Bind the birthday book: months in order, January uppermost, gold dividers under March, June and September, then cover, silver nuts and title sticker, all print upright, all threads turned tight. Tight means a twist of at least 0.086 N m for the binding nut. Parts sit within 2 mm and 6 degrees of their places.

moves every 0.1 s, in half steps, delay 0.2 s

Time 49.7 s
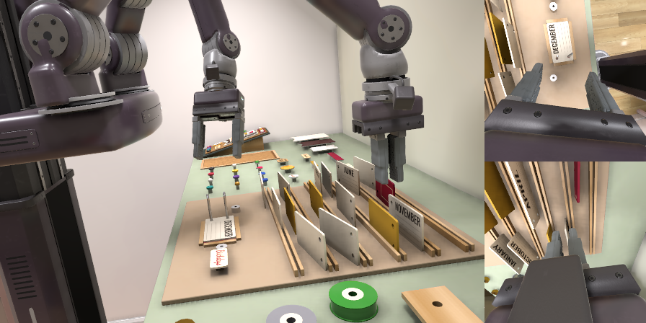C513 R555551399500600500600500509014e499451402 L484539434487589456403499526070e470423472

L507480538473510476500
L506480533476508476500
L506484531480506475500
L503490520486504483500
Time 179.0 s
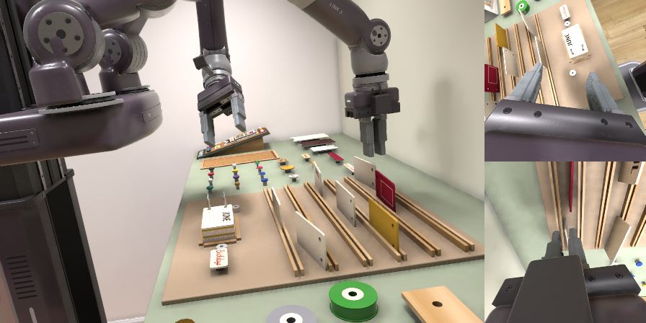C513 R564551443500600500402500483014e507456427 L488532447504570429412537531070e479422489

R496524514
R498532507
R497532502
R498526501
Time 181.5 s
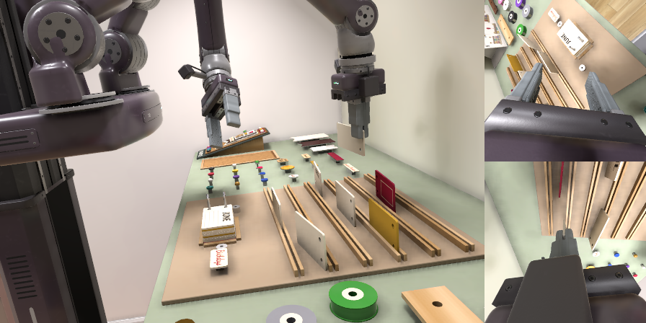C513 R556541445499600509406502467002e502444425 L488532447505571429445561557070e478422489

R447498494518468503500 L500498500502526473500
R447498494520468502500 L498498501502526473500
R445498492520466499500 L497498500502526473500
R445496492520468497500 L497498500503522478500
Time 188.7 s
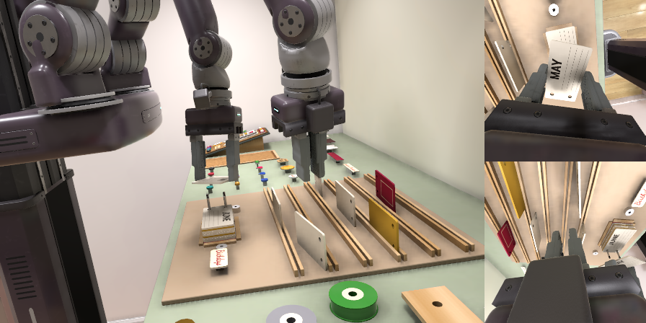C513 R523543392499598519404504472014e488427391 L484547418493599485404497527055e466429452

R518506468483536501500 L496514485513468494500
R518504471484532500500 L495518491511474494500
R514502476487526500500 L495518494506482495500
R509502485490520500500 L496514495503490498500
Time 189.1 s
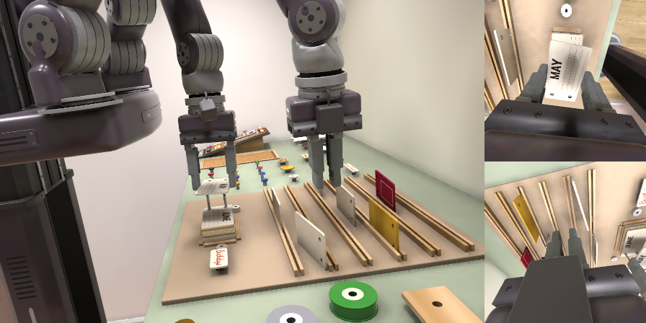C513 R528545384500600506400500502014e491429390 L483550414498600497400498499055e463434445

R504500492494512499500 L497508500
hold
hold
R498498501
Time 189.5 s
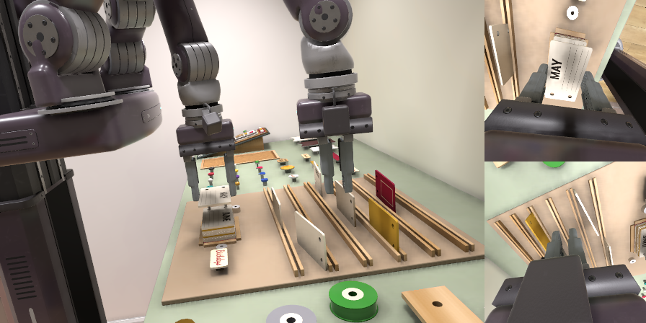C513 R530546380500600500401500514014e492430390 L483553413499600500400499493055e463436443

hold
hold
L500504503
L498510504
L497516502
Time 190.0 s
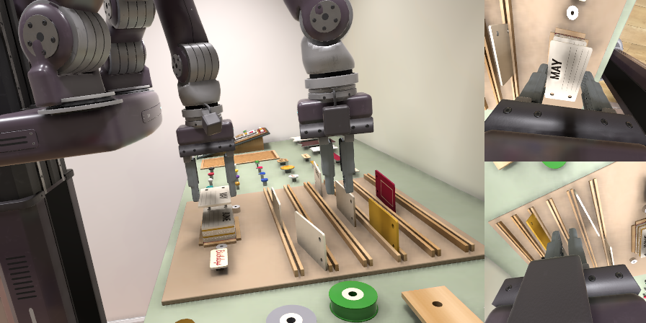C513 R530546380500600500401500514014e492430390 L483553413500600500400499493055e463436443

L497522502
L498530501
L498530501
L498520501
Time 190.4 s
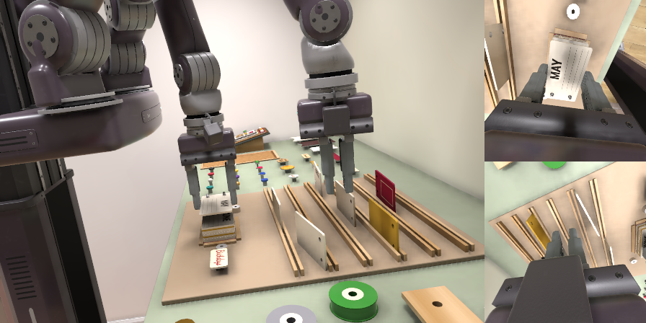C513 R530546380500600500401500514014e492430390 L483558413499600500400499493055e464438441

L497510502
hold
L498498501500500500510
hold
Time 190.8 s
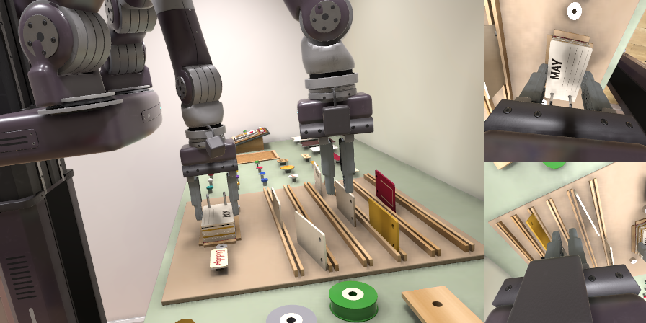C513 R530546380500600500401500514014e492430390 L483562413499600500400499493055e465442440

hold
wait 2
L497498502500500500492
hold
hold
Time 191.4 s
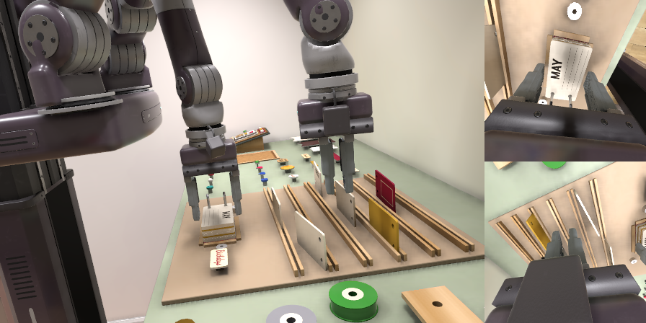C513 R530546380500600500401500514014e492430390 L483562413499600500400499493065e465442440

hold
hold
R505498516500496500500 L498484501
R513500533500492500500 L500468503
R528504557500484500500 L498448507498502501500
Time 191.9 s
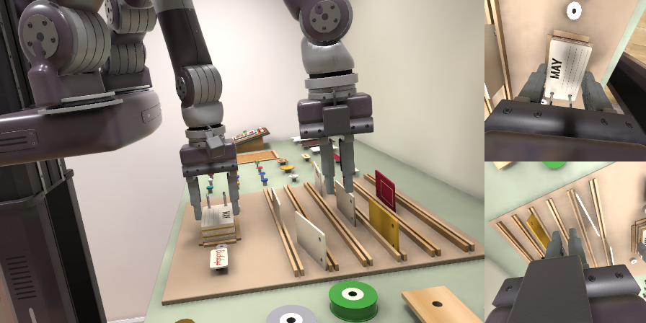C513 R531546380500600500401500514014e492431391 L483562413499600500400499493057e464441440

R538508577500478500500 L497436512495504504513
R536512574500480500500 L499446524488510507500
R529516562500484500500 L500462536482516512500
R517516538502488499500 L502472542476520511500
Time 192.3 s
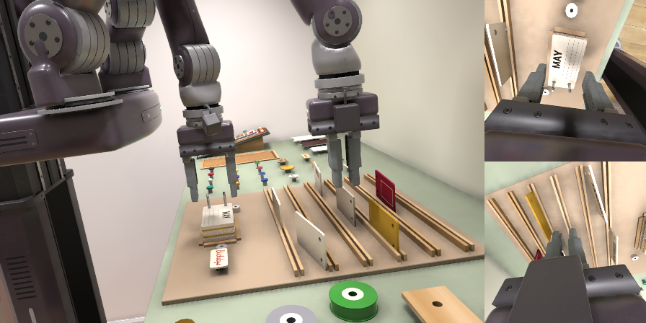C513 R537547394499600500400499501014e497434400 L483550415498600497400497496070e463431447

R508512517 L504476543472520510500
L502476544469520506500
L502476544466520502500
R497498502499500498500 L505478545466520496500
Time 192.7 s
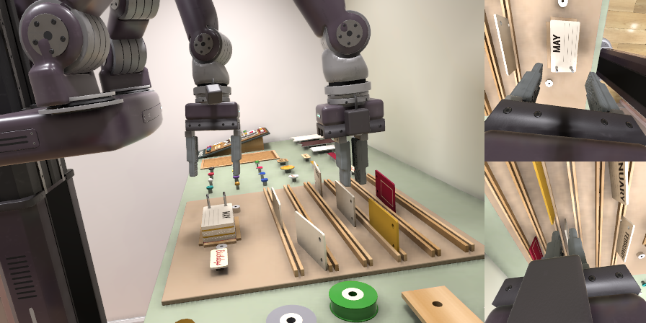C513 R541551400499600500400499494014e499437402 L484544424488597478401491511070e469425459

R497498502 L508478542467518491500
L508478539467516488500
Re498500501 L507478538469514484500e525494551
L507478538469512481500e524498550
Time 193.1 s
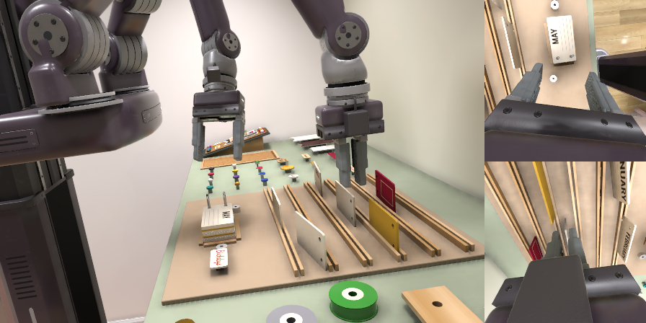C513 R541551401500600500400500494014e499437403 L485539433488589456403499526070e474422472

L508480539471510477500
L508480539473510473500
L507480535478508472500
L504486525484504480500
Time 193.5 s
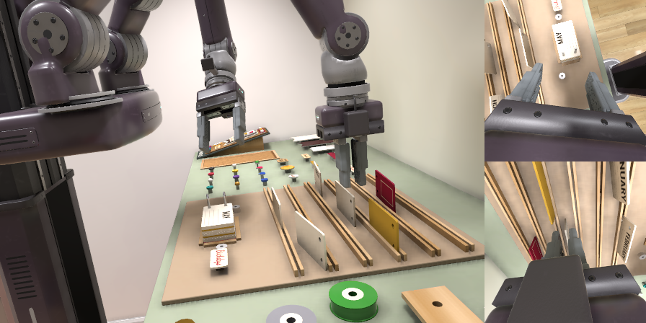C513 R541551400500600500400500494014e499437403 L487535441495579439407518531070e477421480

L503492513490502487500e500506523
Re507498499 Le495504509
hold
hold
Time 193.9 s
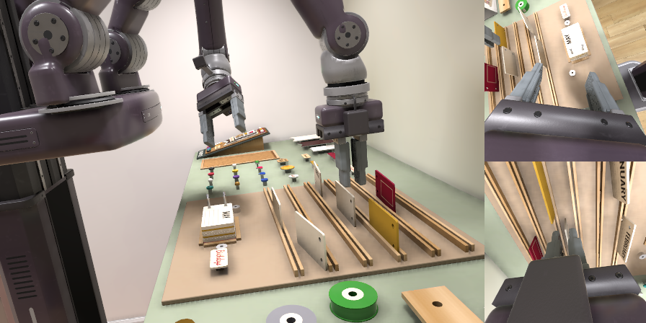C513 R541551401500600500400500494014e498437403 L488532446505571430412537531070e478422489

L497500502
hold
R497504510
R497512518
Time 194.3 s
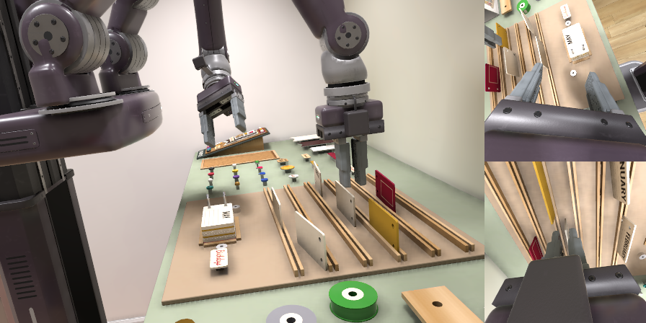C513 R541551400500600500400500494014e499437403 L488532446505571429412537531070e478422489

R497522518
R497532510
R498534504
R498528501
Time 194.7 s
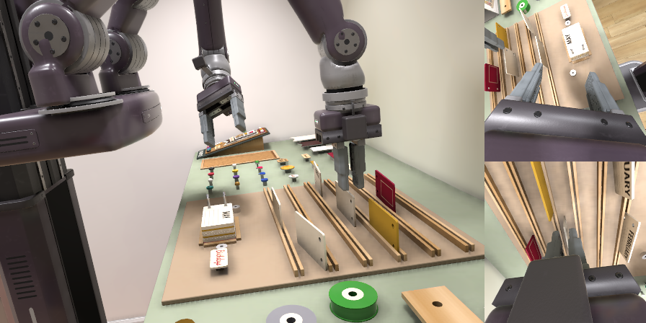C513 R540554403500600500400500494014e501439404 L488532446505571429412537531070e478422489

R496518501
R498508501
R498502501
hold
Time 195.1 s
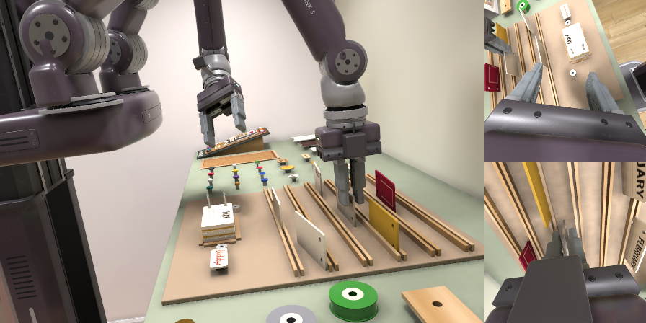C513 R540560404500600500400500494014e503443404 L488532446505571429412537531070e478422489

R497498500500498500486
hold
hold
R498498501
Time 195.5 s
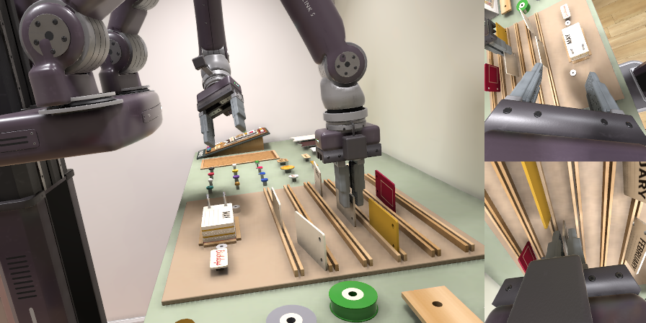C513 R540561404500600500400500493002e503444404 L488532446505571429412537531070e478422489

hold
hold
R498480501 L497498500501504494500
R498460501 L497498500501510492500
R497434500 L497498500500516484500
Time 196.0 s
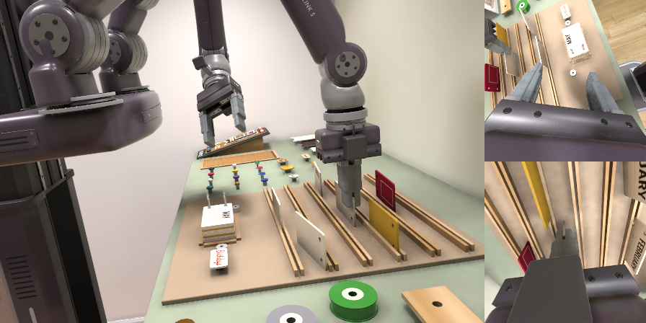C513 R540561404500600500400500493002e503444404 L488532446505571429413538531070e478422489

R497418500 L498500501501522479500
R492426503502498503500 L497500502503524475500
R489446509504492502500 L498498501502526473500
R483470514508482501500 L499498498502526473500
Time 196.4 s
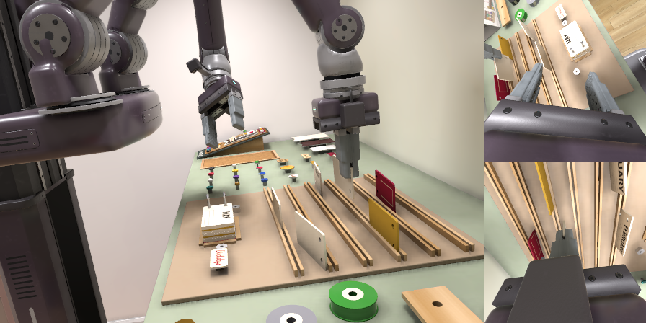C513 R540546404501600500400501493002e498434404 L488532446505571430424548543070e477422489

R475490520514474502500 L498498501502526473500
R470498524517468502500 L498498501502528473500
R469498525517466499500 L497498500502526473500
R466498527519468498500 L497498500502526473500
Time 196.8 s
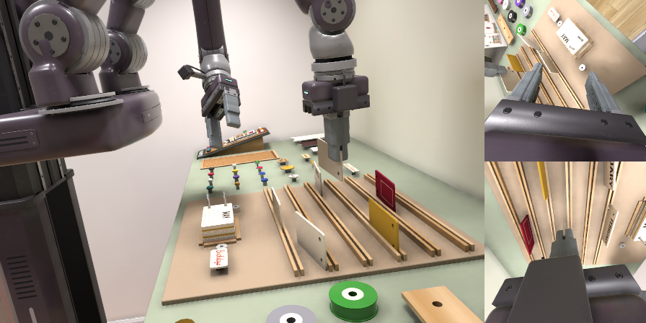C513 R535541408498600509403501474002e493428404 L488532446505571430449562559070e476422489

R466496527519468498500 L497500500500526474500
R467496526518466496500 L498500501500526474500
R469498525518466493500 L498498501503526475500
R469496525519468492500 L498498501503522478500
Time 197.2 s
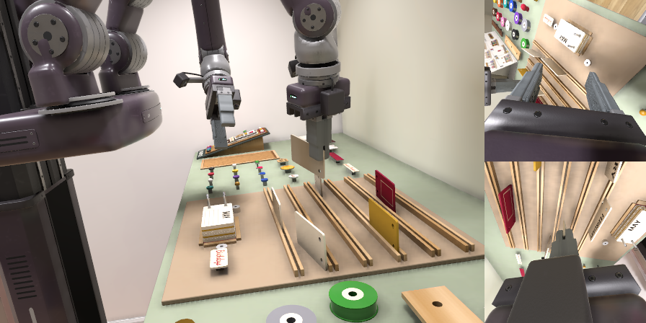C513 R529541413497598521411507454002e491427403 L488532446505571429472569567070e476423489

R467496526519468492500 L497498500501518482500
R466496527518468491500 L498498501501512489500
R467496526520468489500
R469496525518468488500 L498498501499500498500
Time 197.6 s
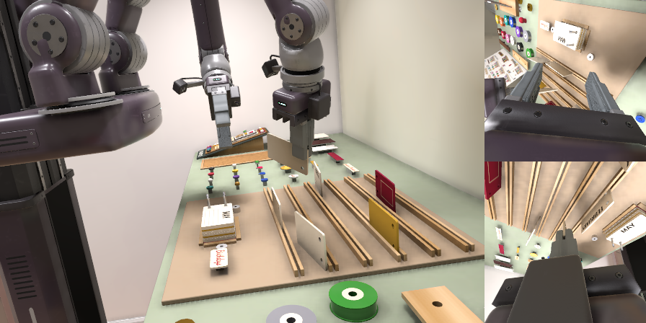C513 R522540418495594533426519435002e489426402 L488532446505571430494571571070e475423489

R469496525517468486500 L497500500499500498500
R467496526519470485500
R467496526519470485500
R467496526519470482500 L498498501
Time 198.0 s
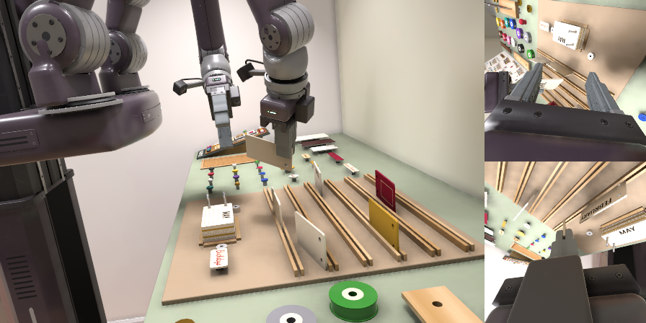C513 R514540425495588547448538423002e486427400 L488532446505571429496571571070e475423489

R467496523519472482500
R467496523519472482500 L499500498
R469496525518472481500 L498504494
R469496525518474478500 L498508491
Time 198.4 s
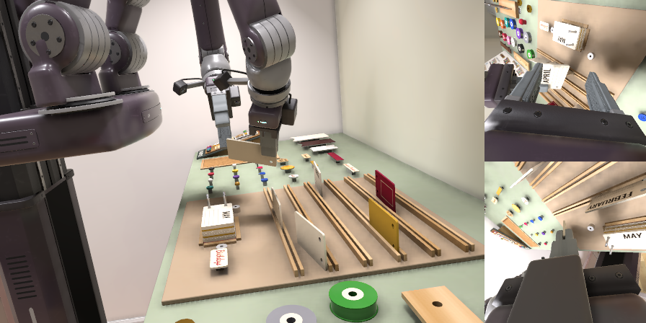C513 R508539429495582557469553421002e484428399 L488532446505571429496571571070e475423489

R469494525518476478500 L498512488
R472496522515478480500 L499514486
R477496519513482484500 L499512486
R484496512510488490500 L498508491
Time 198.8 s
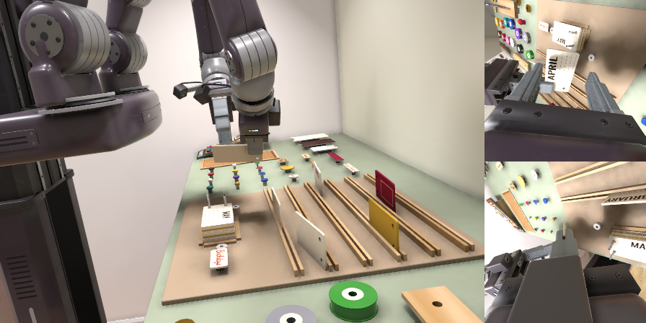C513 R502538435496574567493566426002e482430399 L488535444505571429496571571070e476425487

R491498505505494493500 L499504496
hold
hold
R497498502
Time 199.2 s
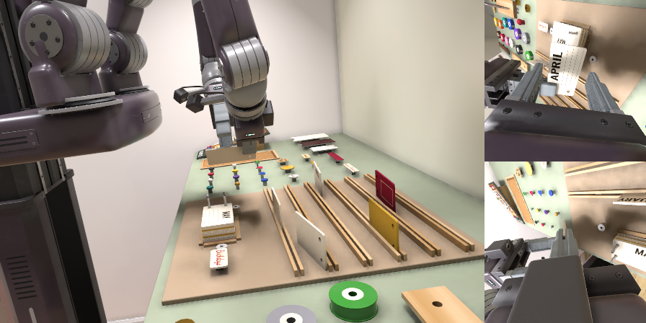C513 R499538436496570571504571430002e481431398 L488536442505571429496571571070e477427485

hold
hold
hold
L502504496
L505508491501500502500
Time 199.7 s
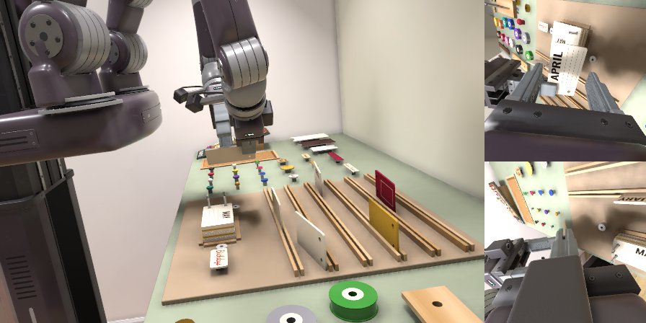C513 R499538437496571571504571430002e481431398 L488536442505571429496571571070e477427485

L507512487
L506514485
L500510490
L498504494
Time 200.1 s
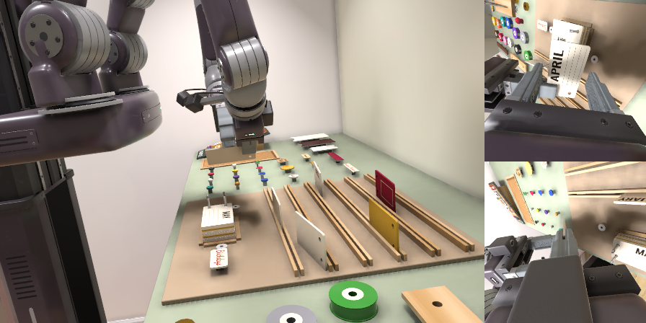C513 R499538437496571571504571430002e481431398 L490539439504571430495570571070e478429483

L498502497
hold
hold
L498498501500500500481
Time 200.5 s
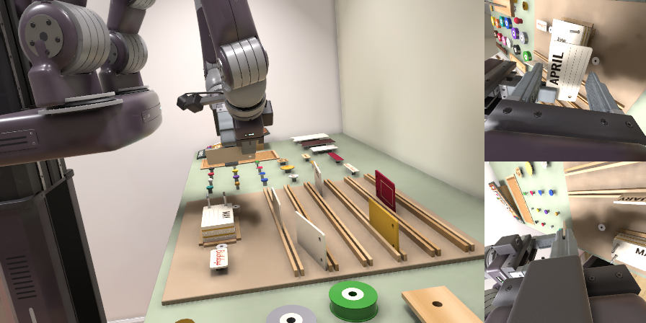C513 R499538437496571571504571430002e481431398 L490540438504571430495570571070e479431481

hold
hold
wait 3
R498498501500500500512
hold
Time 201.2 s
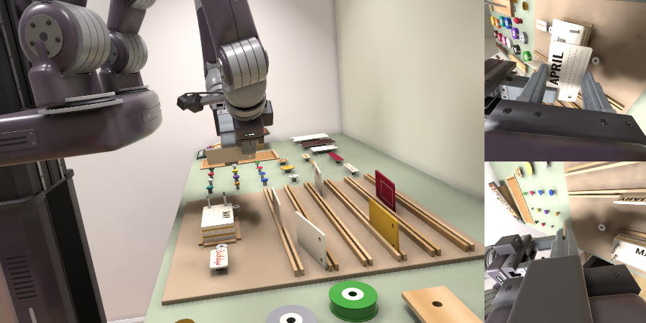C513 R499538437496570571504571430002e481431398 L490540438504571430495570571055e479430481

hold
hold
R498496497
R498490491
R499482483
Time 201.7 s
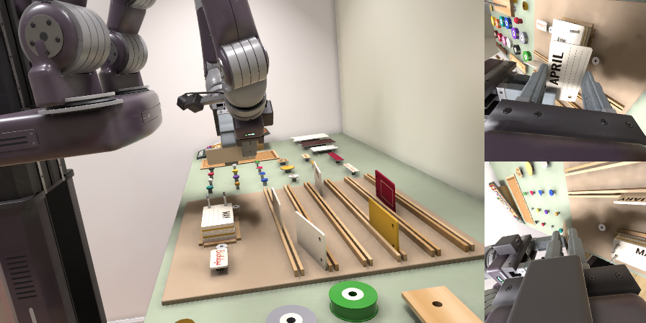C513 R499538437496570571504571430014e481431398 L490540438504571430495570571055e479430482

R501474469497502502500
R506478462492508506500 L497500500500498503500
R513492464489516512500 L496500498503496508500
R518502465487522516500 L495502494507492515500
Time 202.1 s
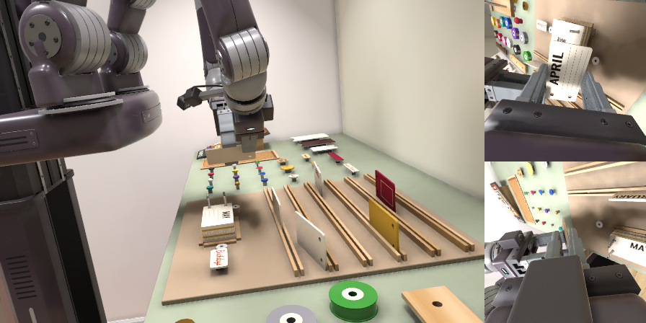C513 R500535432496571570503570429014e479428396 L490540438504571430495570571055e479430482

R520506464484524518500 L493504488510486523500
R520508464484524518500 L492504483514482527500
R518508465484524515500 L489504483516480526500
R518508465484526515500 L489504483517480525500
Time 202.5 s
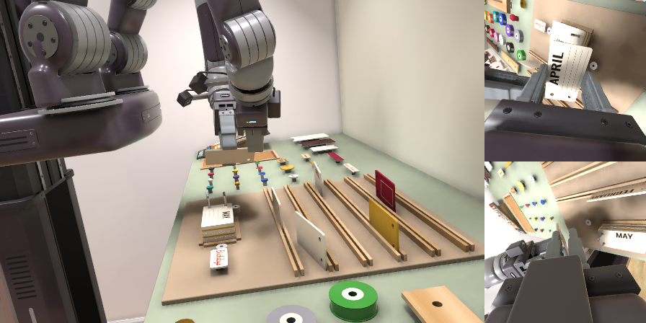C513 R504534424498577563484562423014e479426394 L490541436501575434482566573055e479430479

R518508465484526515500 L490504485517478525500
R518508465484526515500 L492506483517476525500
R518508465483528514500 L492504483517476522500
R520508464483528514500 L492504486519476521500
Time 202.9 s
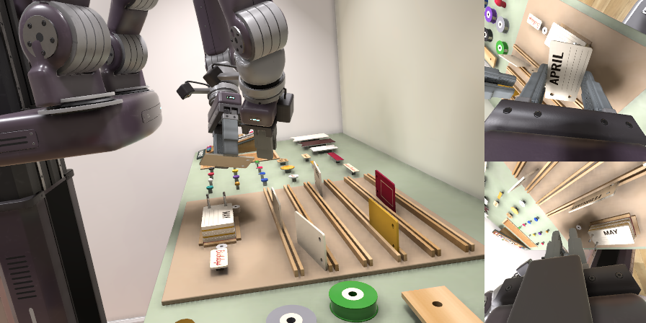C513 R508537416499584554462550422014e480425392 L488542432494582443458550576055e477428473

R517508464483528514500 L492504486521474519500
R519508462483528514500 L492504483519472518500
R520508464484530512500 L492504483520472515500
R518506465483530511500 L492504483520470512500
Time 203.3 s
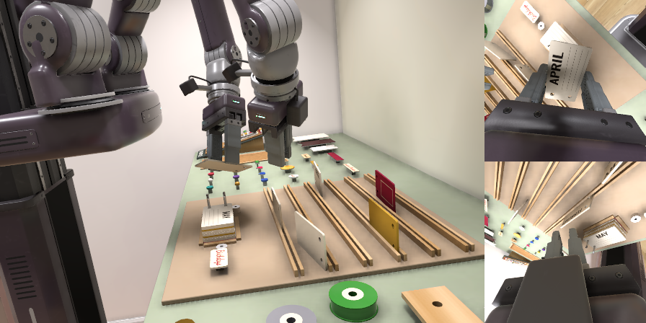C513 R513539408500590543441535427014e482425391 L487544429490588454438530572055e475427467

R520506464482530509500 L492504483520470512500
R520506464482532509500 L492504486519470511500
R520506464483532508500 L493504485520468509500
R517508464483532508500 L492504483521468507500
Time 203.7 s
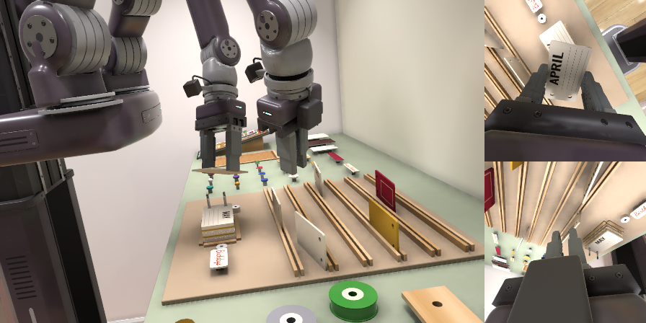C513 R518541399500595531423520439014e485425391 L485545424489593466421512560055e472427460

R519508462482532507500 L493504485521468504500
R520506461482532507500 L493504485520466502500
R520506461482534504500 L493504485518466501500
R519506462482534504500 L495504484517466499500
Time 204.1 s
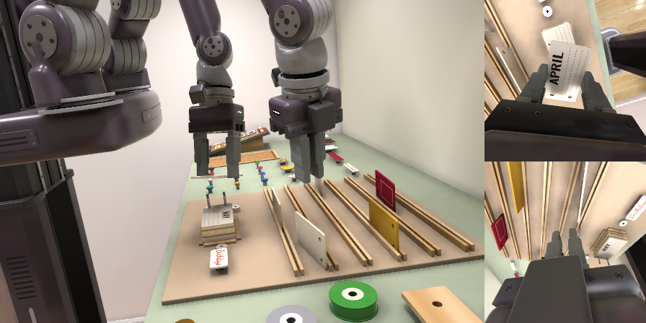C513 R522543390500598519409508458014e487427390 L484546421490597479408500540055e468428455

R520504464481532502500 L495504484519466498500
R516504469486528501500 L495506484516466495500
R513502474489524499500 L493512485513468494500
R508502484492516499500 L494516487511472494500
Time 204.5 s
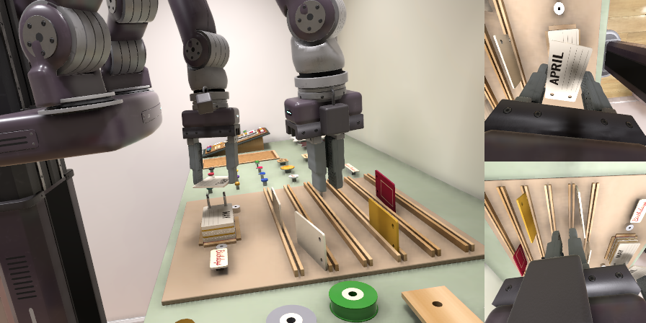C513 R528545381500600505401501484014e491429389 L483548416495600492401496512055e464431448

R501500494496506501500 L497520492509480495500
L498518497505490496500
L497510500
L497502502500498500500
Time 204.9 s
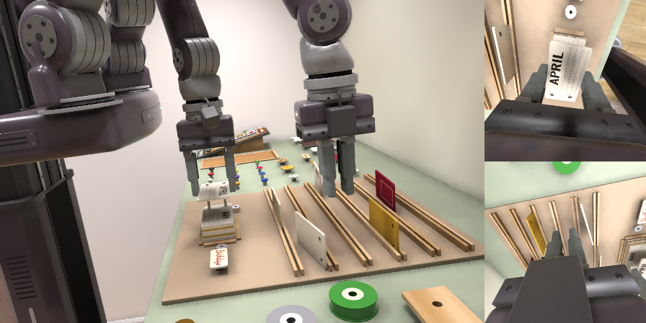C513 R530546377500600500400500494014e492430389 L483552413499600500400499495055e463435444

hold
R498498501
hold
hold
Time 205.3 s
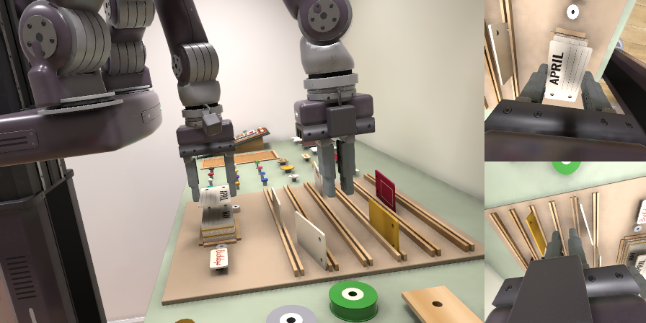C513 R530546377500600500400500494014e492430389 L483553413500600500400500493055e463436443

hold
hold
R498496504
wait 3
L498504501
L498510501498500501500
L498516501
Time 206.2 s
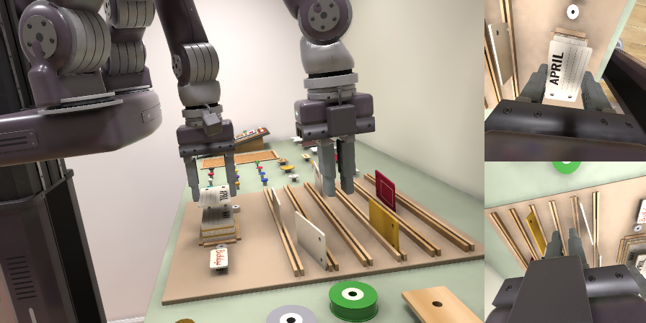C513 R530546378500600500400500494014e492430389 L483553413500600500400500493055e463436443

L498522501
L498526501
L496526501
L497516500
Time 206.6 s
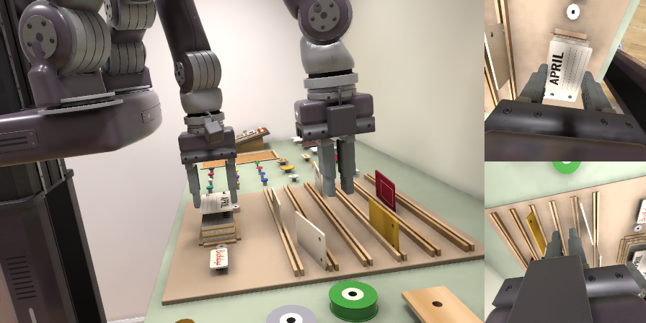C513 R530546378500600500400500494014e492430389 L483558413499600500400499493055e464440441

L497506502
hold
L498500501500500500510
hold
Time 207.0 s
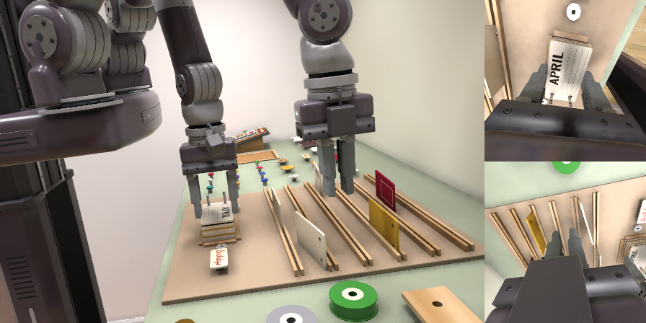C513 R530546378500600500400500494014e492430389 L483561413499600500400499493055e465442440

L498498501
hold
hold
L498498501500500500492
hold
